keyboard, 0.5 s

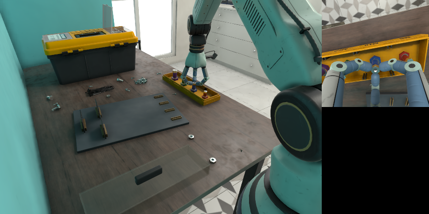R 143 412 847, 1 100 1, -15 1 -99, 17, tips 0 -16 133, 14 9 133, -15 8 133. Base. Camera 453, -1 53 85, 100 1 0

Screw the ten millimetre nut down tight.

> i1 e42 x17 thumb 0 4 -3 index -6 -4 -5 middle 7 -4 -5
